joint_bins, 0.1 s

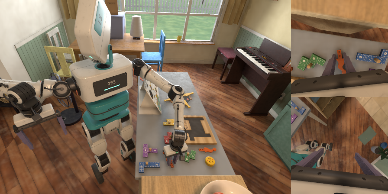R joints 39 114 -12 133 124 -97 35, 240 -370 320, 0 0 -100, 0 -100 0, 128. L joints 71 24 -85 68 75 -82 26, 550 157 21, 0 0 -100, -31 -95 0, 30. Torso joints 397. Base. Camera 833 -285 917, -62 48 -62, 59 81 3

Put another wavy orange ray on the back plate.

128 128 128 128 128 128 128 255 127 128 128 127 128 129 128 59 128 128 128 128
